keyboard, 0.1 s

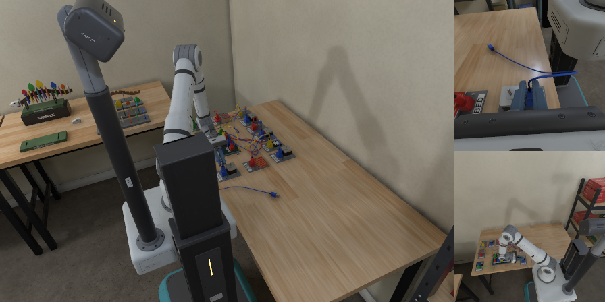R -85 838 1043, 33 48 -81, -93 0 -38, 9. Base. Camera 910, -4 60 80, 100 7 0

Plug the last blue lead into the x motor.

> f3
